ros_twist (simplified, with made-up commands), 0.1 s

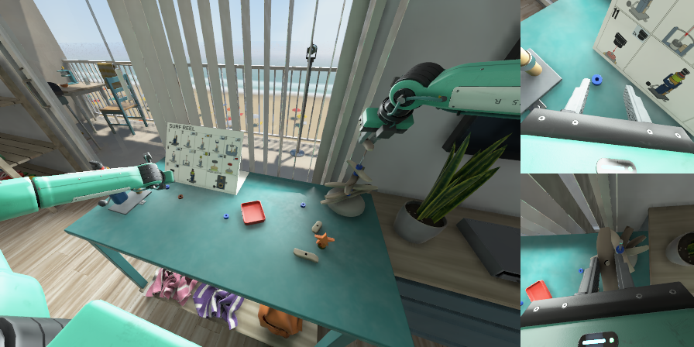R 754 -152 342, 53 7 -85, 14 -99 0, 24. L 632 639 73, 58 42 -70, 57 -82 -1, 52. Base. Head 17 36. Camera 165 27 599, 76 24 -61, 29 -96 -1

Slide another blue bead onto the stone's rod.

right_twist: {linear: {x: 0.000, y: 0.000, z: 0.005}, angular: {x: 0.00, y: 0.00, z: 0.00}}
right_gripper: {position: 0.000}
left_twist: {linear: {x: -0.012, y: 0.054, z: -0.016}, angular: {x: -0.02, y: 0.01, z: 0.08}}
left_gripper: {position: 0.052}
cmd_vel: {linear: {x: 0.000, y: 0.000}, angular: {z: 0.00}}
head: {pan: 0.00, tilt: 0.00}
